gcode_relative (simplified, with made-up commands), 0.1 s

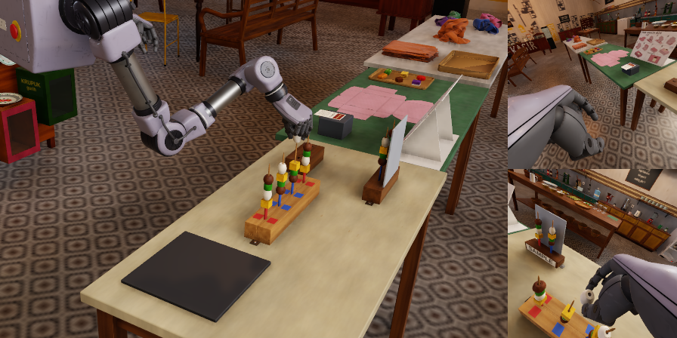R 556 -355 248, 20 13 -97, 44 -90 -3, 10, tips 15 29 124, 22 62 125, 5 44 63, -12 42 56, -28 39 51. L 549 400 333, 4 -37 -93, -97 -23 6, 18, tips 15 -24 124, 22 -69 126, 5 -44 74, -11 -40 66, -27 -38 59. Base. Camera -579 -1373 857, 62 65 -43, 74 -67 6

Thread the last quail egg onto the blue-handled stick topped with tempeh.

T1 G91 G1 X5.8 Y4.3 Z-1.4 A1.0 B0.7 C0.0 S0.0
T2 G91 G1 X0.0 Y0.0 Z0.0 A0.0 B0.0 C0.0 S17.8
